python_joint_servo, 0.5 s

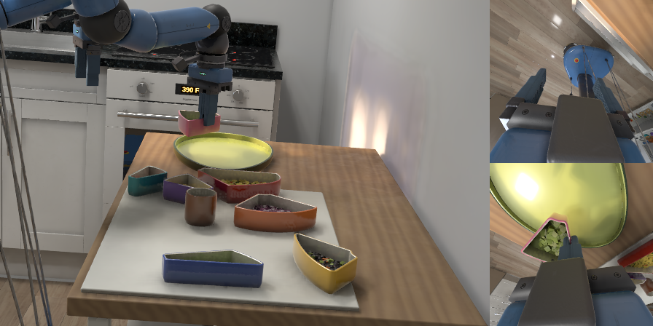R joints -26 22 72 0 -94 1, 519 1 99, 0 0 -100, 43 -90 0, 3. L joints 5 -20 130 0 -110 -5, 301 235 155, 0 0 -100, 0 -100 0, 94. Torso joints 845. Base. Camera -208 -1668 505, 43 86 -27, 90 -43 8
right.servo_j([-0.458, 0.386, 1.257, -0.001, -1.646, 0.015])
right.gripper.move(0.003)
left.servo_j([0.086, -0.352, 2.269, -0.001, -1.917, -0.086])
left.gripper.move(0.094)
torso.move(0.845)
base.move(0.000, 0.000, 0.000)

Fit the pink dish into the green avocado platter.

right.servo_j([-0.480, 0.431, 1.150, 0.002, -1.582, 0.080])
right.gripper.move(0.000)
left.servo_j([0.087, -0.352, 2.269, 0.000, -1.917, -0.088])
